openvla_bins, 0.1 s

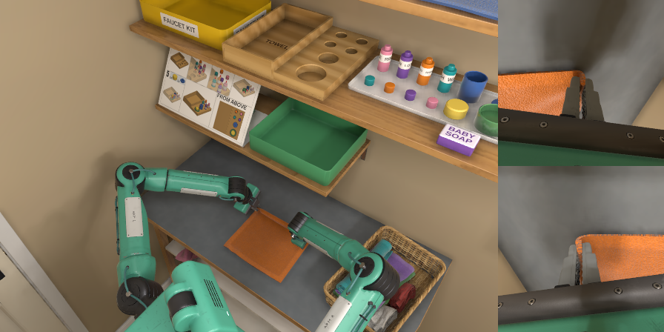R 220 270 1586, 22 35 91, -53 83 -19, 5. L 29 167 1693, 37 41 83, 52 -83 18, 5. Base. Camera 1362, -4 -70 -71

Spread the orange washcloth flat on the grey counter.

128 128 128 128 128 128 0 128 128 128 130 129 127 0 128 128 128
